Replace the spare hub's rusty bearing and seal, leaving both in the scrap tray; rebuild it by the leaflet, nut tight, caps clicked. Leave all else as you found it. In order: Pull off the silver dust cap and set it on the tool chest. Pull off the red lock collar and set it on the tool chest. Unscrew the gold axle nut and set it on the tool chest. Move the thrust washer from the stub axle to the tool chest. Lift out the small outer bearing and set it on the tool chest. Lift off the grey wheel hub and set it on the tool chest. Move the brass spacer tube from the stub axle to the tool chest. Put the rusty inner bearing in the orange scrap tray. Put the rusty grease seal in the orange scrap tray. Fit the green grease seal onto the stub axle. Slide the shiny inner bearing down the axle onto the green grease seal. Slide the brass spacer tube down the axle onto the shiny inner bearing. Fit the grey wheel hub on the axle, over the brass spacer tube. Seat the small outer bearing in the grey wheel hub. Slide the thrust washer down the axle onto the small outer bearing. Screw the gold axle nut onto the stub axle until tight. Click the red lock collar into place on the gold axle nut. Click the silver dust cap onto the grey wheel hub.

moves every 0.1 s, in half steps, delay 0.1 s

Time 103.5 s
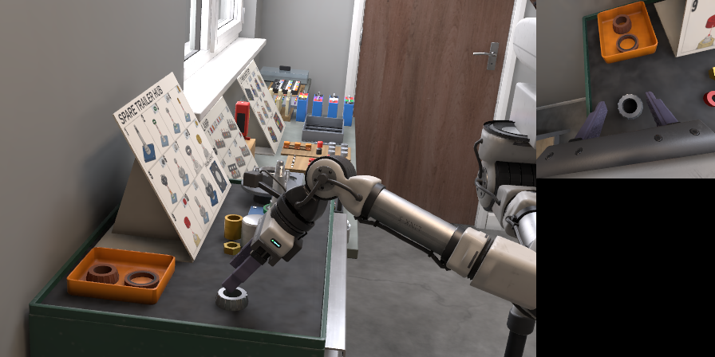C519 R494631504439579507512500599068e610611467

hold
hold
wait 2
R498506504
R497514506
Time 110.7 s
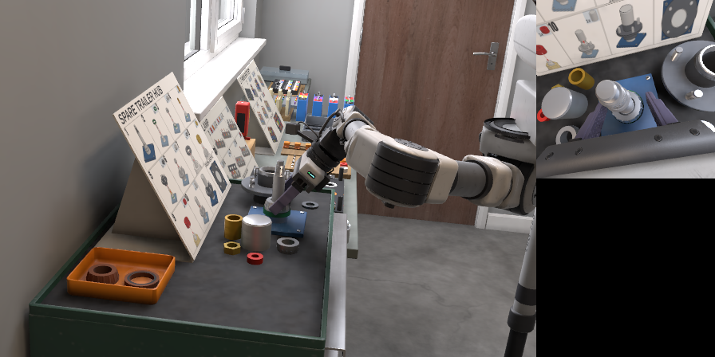C519 R513633592439579507512500599068e555581497

R500448500
R500416500
R500398500
R500394500
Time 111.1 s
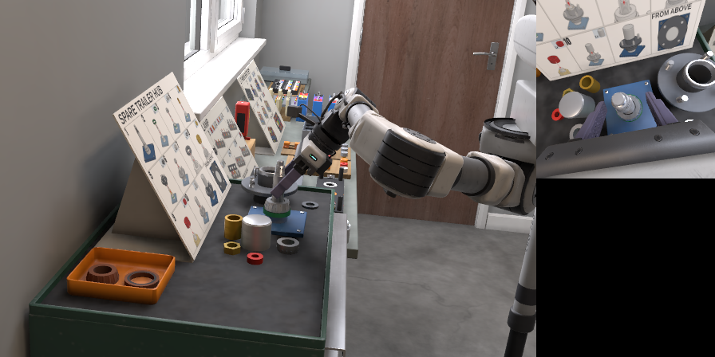C519 R513618592439579507512500599068e558574497

R498406498500500498482
R487436487499500492500
R471468473498500484500
R456500461497500474500
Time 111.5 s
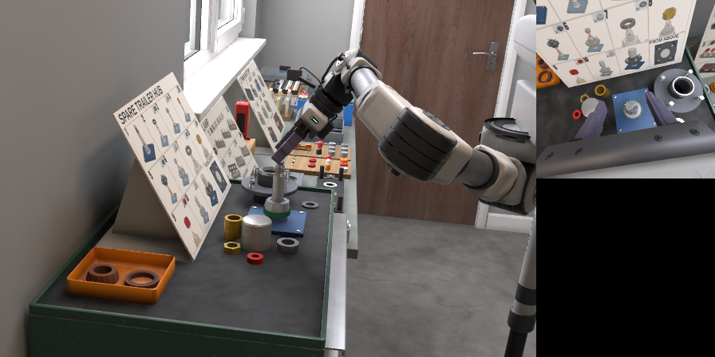C519 R511604589443582507512500599054e560570497

R449518455496500466500
R451530455496500462500
R457536458496500462500
R462542462496500462500
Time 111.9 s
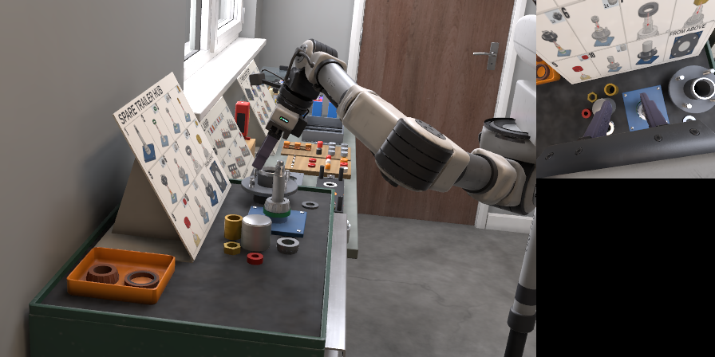C519 R501609581465594505512500599050e558574497

R464544464496500462500
R466552465496500462500
R471558469494500464500
R480560478495500472500
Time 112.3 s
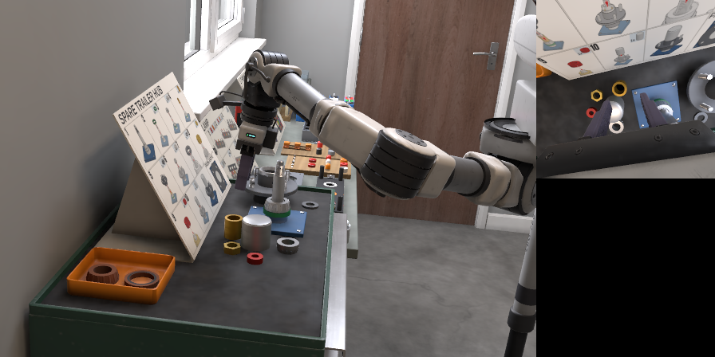C519 R495618574488599502512499599050e554578500

R488552485496500482500
R495534492499500490500
R498516498
hold
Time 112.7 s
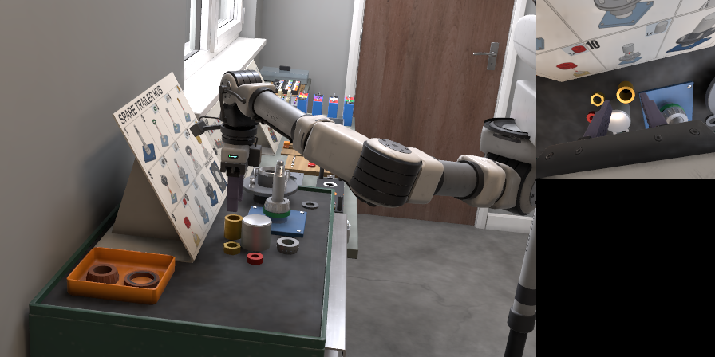C519 R493627572500600500512500599050e550583503

hold
hold
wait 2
R500520500
R502542500
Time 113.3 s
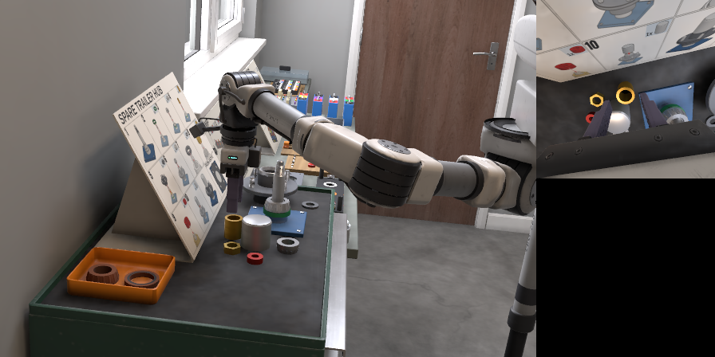C519 R493627572500600500512500599050e550583503

R502554500
R500550500500500500460e498532496
R500534500500500500460
R500518500500498500460
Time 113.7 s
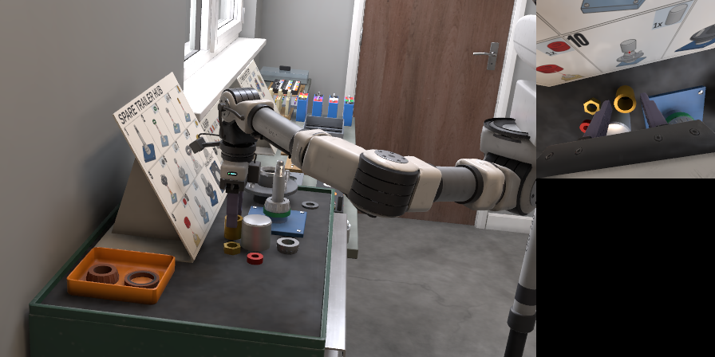C519 R493637572500600500512500599050e550589502

hold
R500502500500500500464
hold
hold
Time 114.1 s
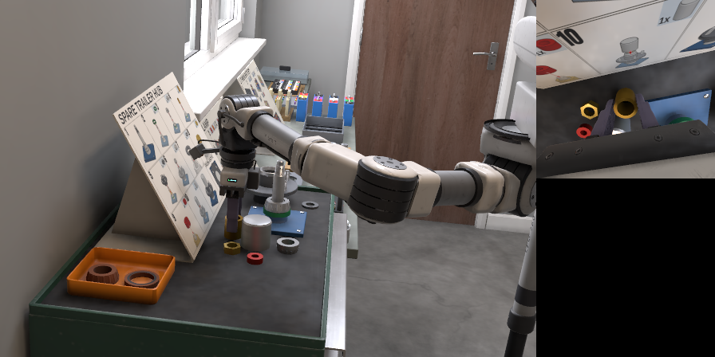C519 R493638572500600500512500599035e550589502

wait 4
R500480500
R504456504
R513424513
R522406522
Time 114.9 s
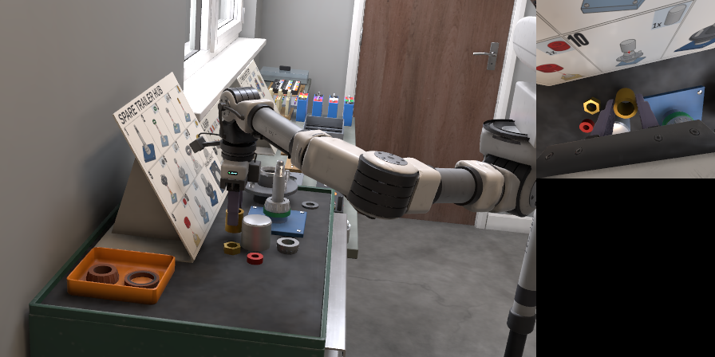C519 R494631573500600500512500599035e550585502

R533400531
R542404538
R549410545
R553416549
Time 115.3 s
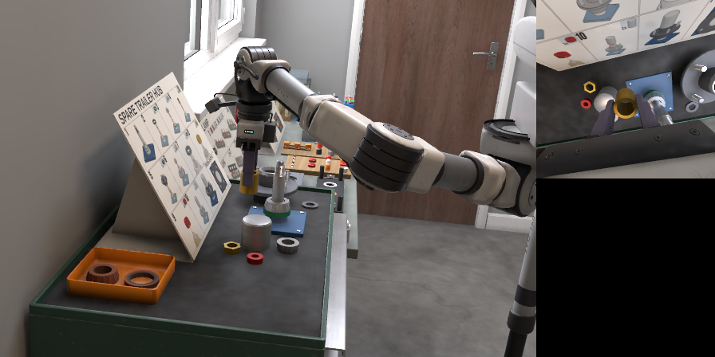C519 R502611580500600500512500599035e550575506

R558428552
R556442550
R545468541
R531492529
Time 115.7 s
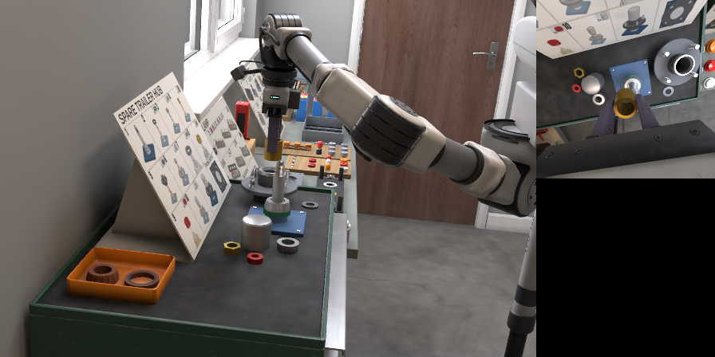C519 R513600590499600500512500599035e550567511

R518506516
R507506505
hold
hold
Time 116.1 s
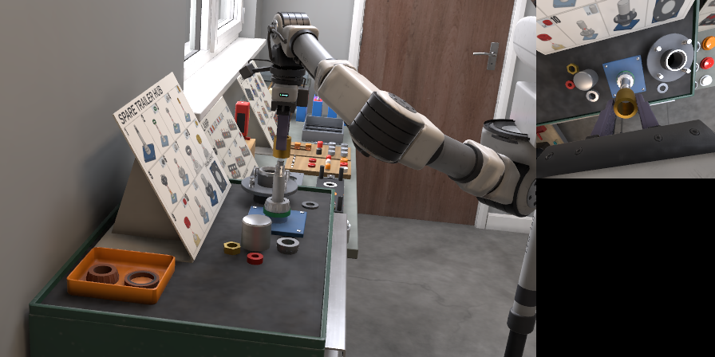C519 R515601592500600500512500599035e550567512

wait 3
R500522500
R500546500e493528491
R500556500
R500550500
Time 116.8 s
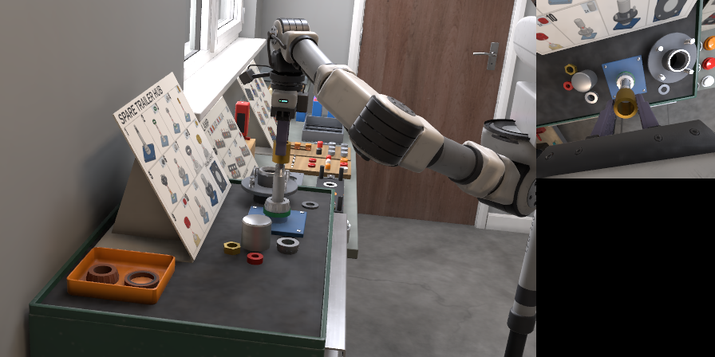C519 R515607592500600500512500599035e549571510

R500552500
R500560500
R500564500
R500560500500500500515
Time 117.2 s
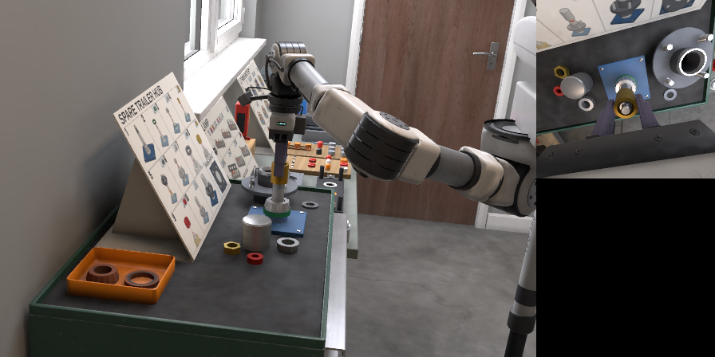C519 R515618592500600500512500599035e548576509

R500540500
R500518500
R500504500
hold
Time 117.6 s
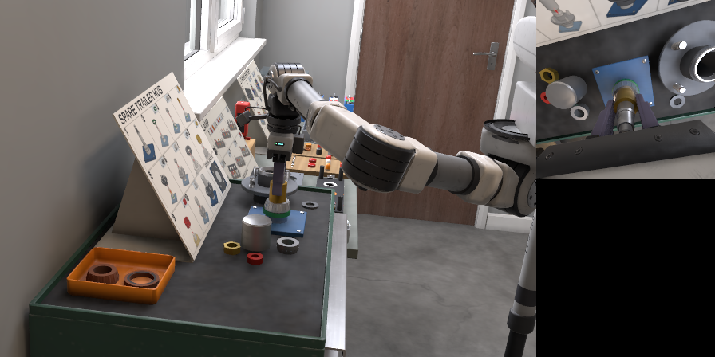C519 R515625592500600500512500599042e548579508

hold
hold
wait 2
R500470500
R500438500
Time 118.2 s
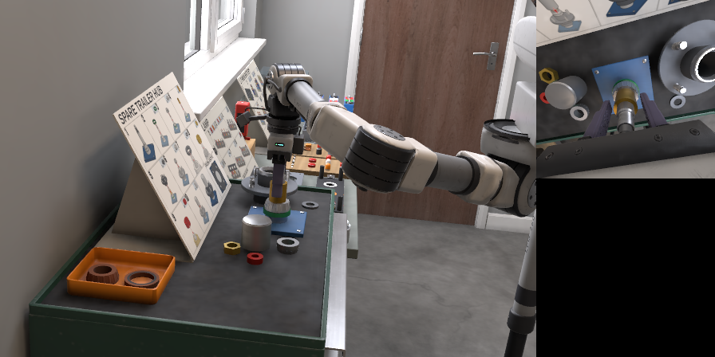C519 R515625592500600500512500599050e548578508

R502410500
R500408502500500500522
R498426518
R496454541
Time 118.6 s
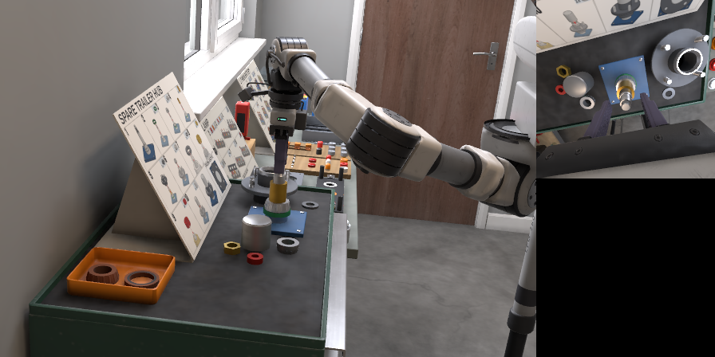C519 R515610592500600500512500599050e549571510

R493484569
R492502591e462496578
R491518602500502500500
R491530600
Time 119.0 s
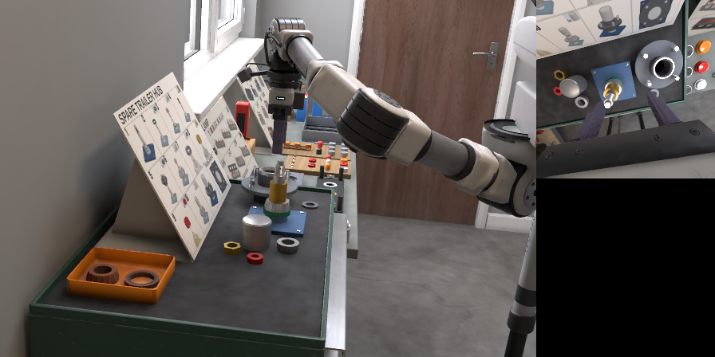C519 R514605607500600500512500599072e543568526

R489542590
R492550577
R494550555
R497544530500502502500
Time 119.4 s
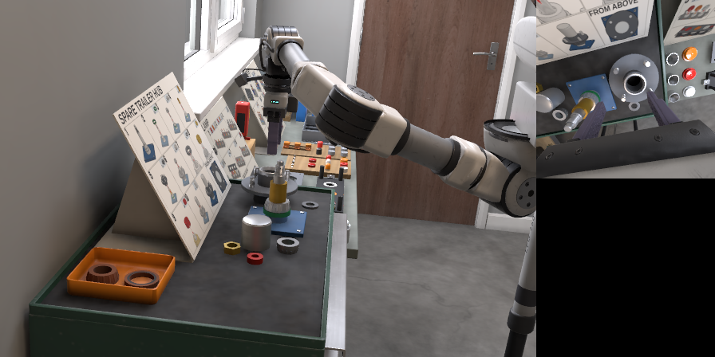C519 R512612622500600500513500599072e538570537

R497528510
R500514502
R500504500
R500502500
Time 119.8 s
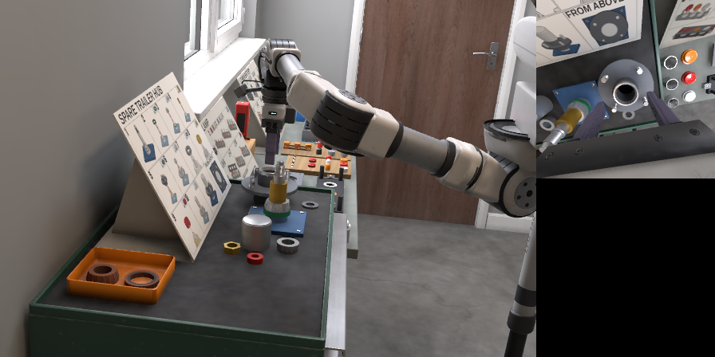C519 R511619626499600500514500599072e537572540

hold
hold
hold
R500524500
R498548502
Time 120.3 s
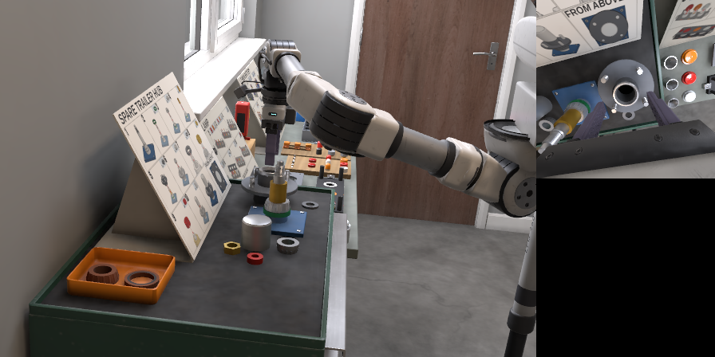C519 R512620626499600500514500599072e536573540

R498564500
R498560500500500500460
R500540500500500500460
R500518500500500500460
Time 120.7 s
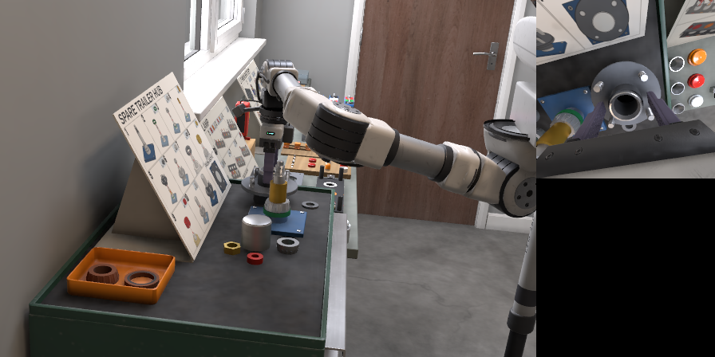C519 R511631626499600500514500599065e535578539

R500504500500500500460
R500502500500500500490
R500502500500500500490
R500502500500500500490
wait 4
R500496500
R500488500
R500476500
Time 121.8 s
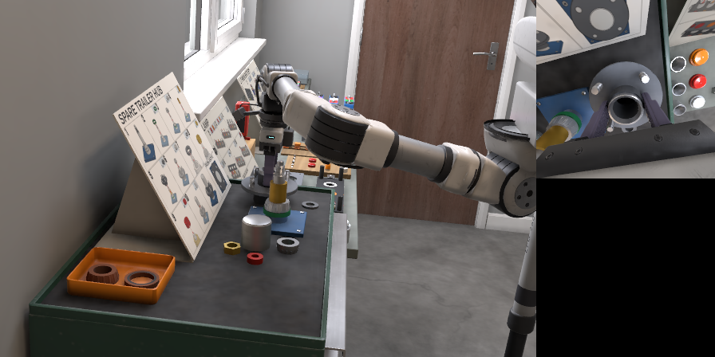C519 R511632626499600500514500599056e535578539

R502460498
R503436492
R504418483
R505394467e518464478
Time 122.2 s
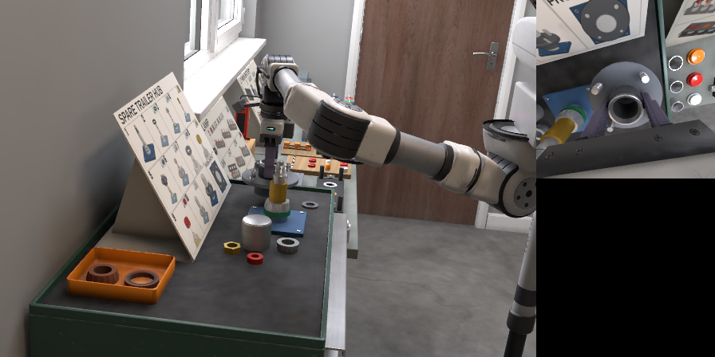C519 R511623625500600500514500599056e537574538

R505386453502498500500e521462470
R508390439e528460457
R509402431e531460452
R510412423e534466446
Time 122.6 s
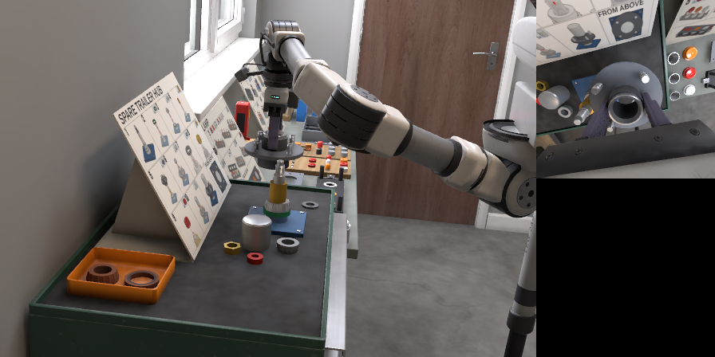C519 R513603614500600501513499599056e541567530

R509418417500498500500e536470442
R511434412e538478438
R511450416e536488440
R507480435e527502449
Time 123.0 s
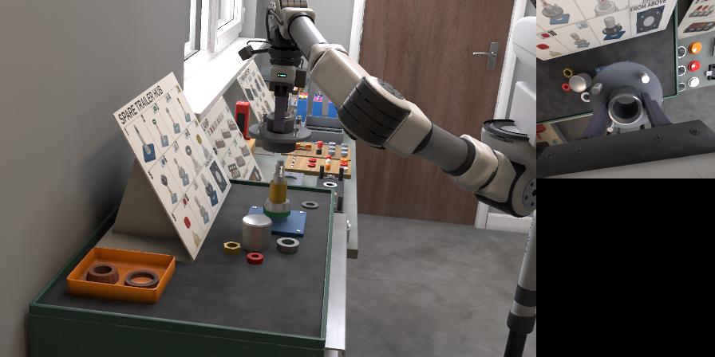C519 R514592599500600501512499599056e547563521

R504502459e516508464
R502510482e506508481
R501504494e503504492
Re500500500
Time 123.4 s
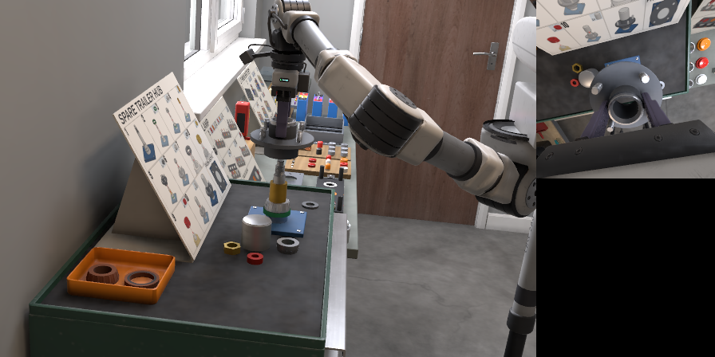C519 R514594592500600500512500599056e550565513

hold
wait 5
R504488500
hold
hold
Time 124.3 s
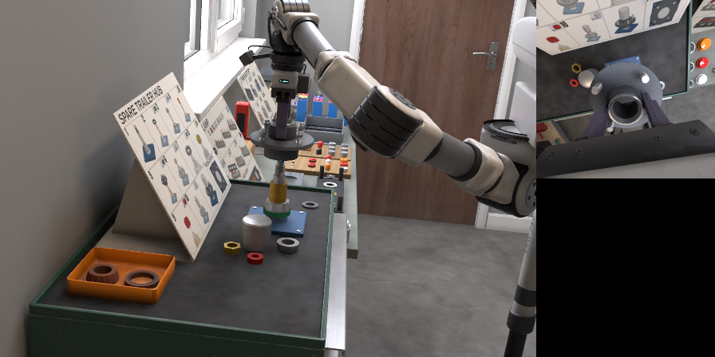C519 R515594592500600500512500599056e550565513

hold
R502516500
R502544500
R502574498
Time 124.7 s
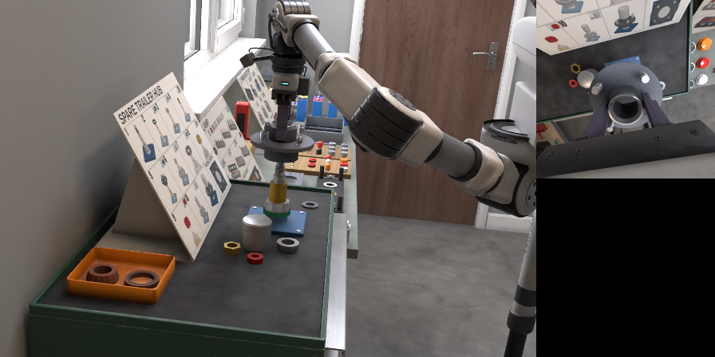C519 R515597592500600501512499599056e550566513

R502582498
R504576498
R502560500
R502542500
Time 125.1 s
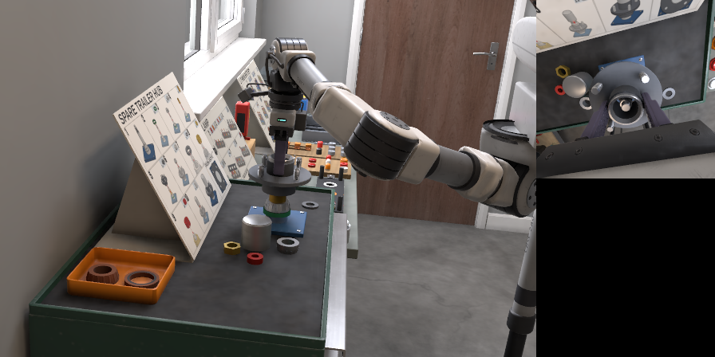C519 R515616592500600500512500599056e549575509

R502532500
R502526498
R502524500
R502514500
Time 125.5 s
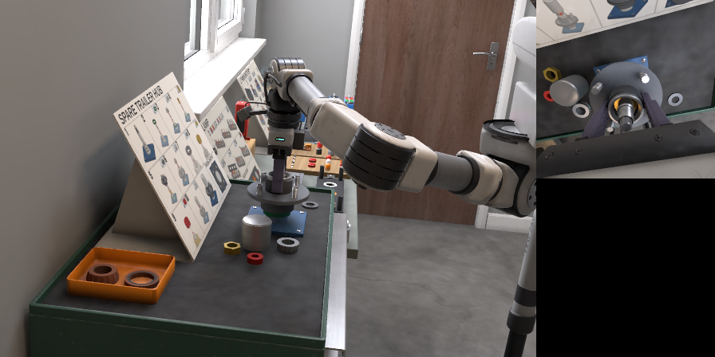C519 R515624592500600500512500599056e548579508

R502500500
R502496500500500500500
hold
hold
R502502500500500500516
R502498500
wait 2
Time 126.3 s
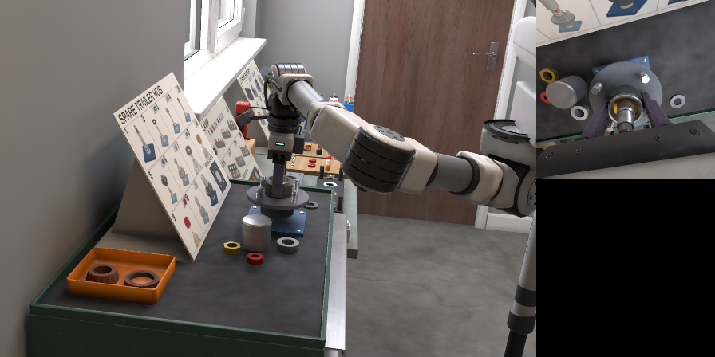C519 R515625592500600500512500599056e548579508

hold
hold
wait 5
R498500500
hold
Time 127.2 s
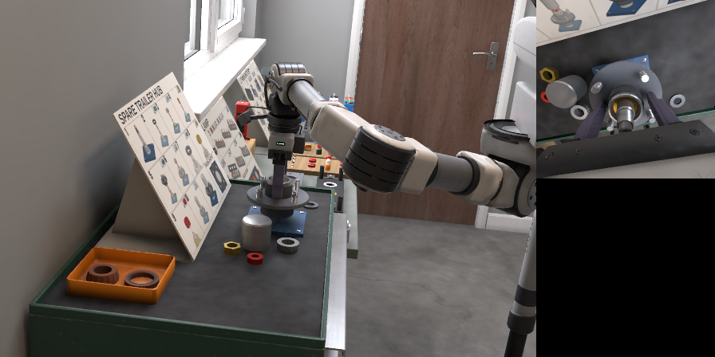C519 R515625592500600500512500599072e548579508

hold
hold
R500476500
R500448500
R500416500
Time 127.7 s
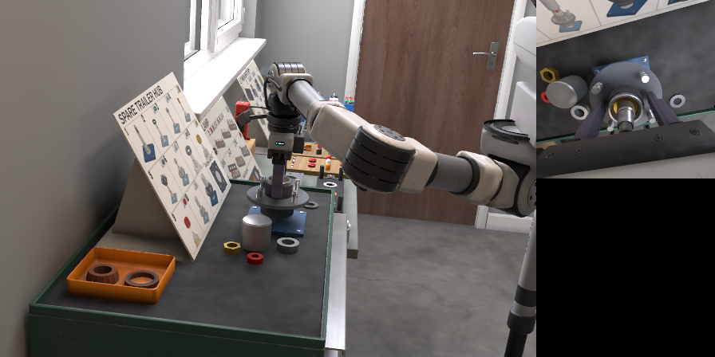C519 R515622592500600500512500599072e548577508

R502404498500500500483
R504418479500504500500
R507450455500508500500
R512494422500512500500e534520442
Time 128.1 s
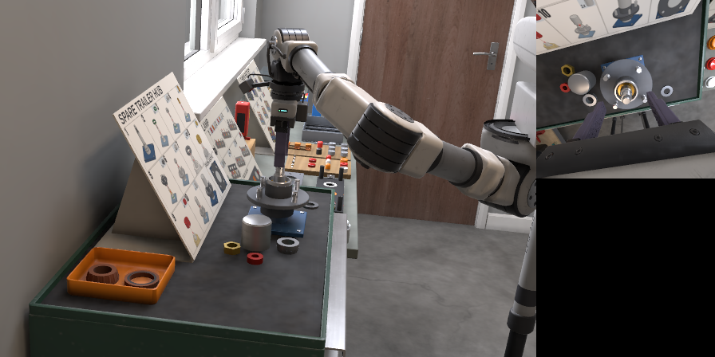C519 R515605589499600500514500599072e552570507

R516528402500516500500e554524422
R515558398500520500500e565524417
R514572404500522498500e564532423
R514586420500520498500e550554436
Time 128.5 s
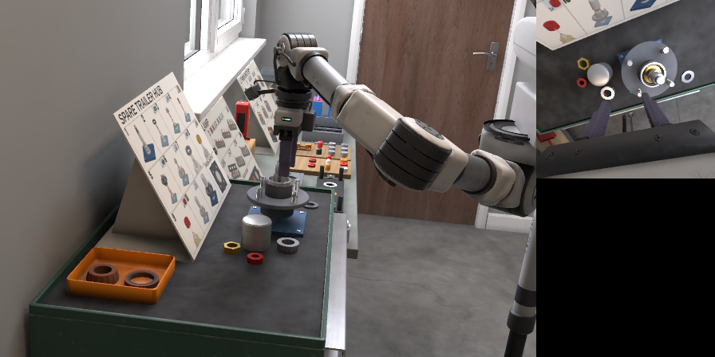C519 R518612570499600500525500597055e563576492

R511594436500518500500
R508586459500514500500
R504566479498508500500
R501538494498504500500
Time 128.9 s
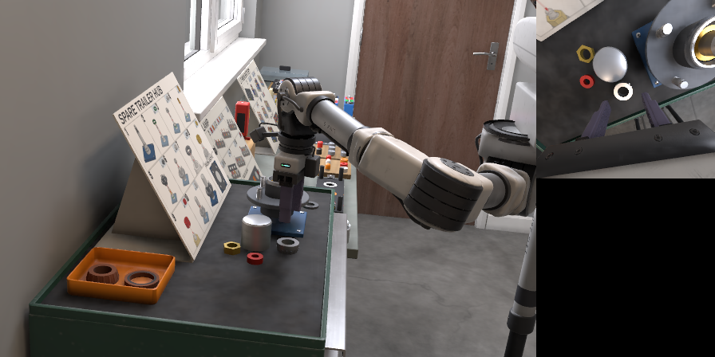C519 R520628560500600501536499593055e569585484

R500518498
hold
R500500500
hold
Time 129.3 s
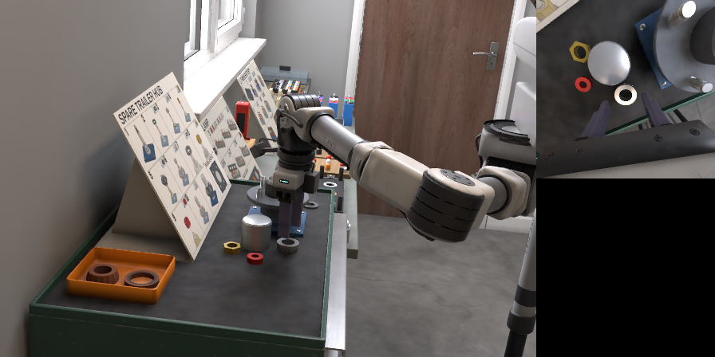C519 R520633559500600500537500593055e569587483

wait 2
R498514500
R498528502
R500538502
R500536502500500500460
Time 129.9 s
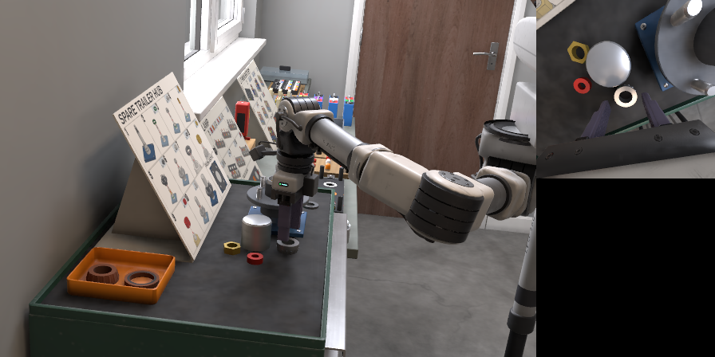C519 R520636559500600500537500593055e569589483

R500524500500500500460
R500512498500500500460
R500504500
R500502500500500500460
